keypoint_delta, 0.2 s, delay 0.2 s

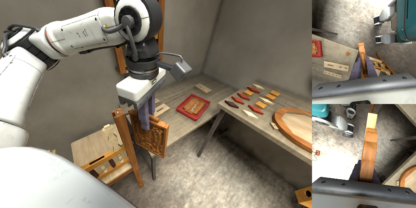R 448 296 -14, 0 100 0, 44 0 90, 23. L -25 277 227, 0 100 0, -48 0 -88, 17. Base. Head 29 41. Camera 695, 0 66 75, 100 0 0

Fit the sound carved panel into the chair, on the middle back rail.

R500498501504500509496500491 L500499500508500515491500484 B500500639
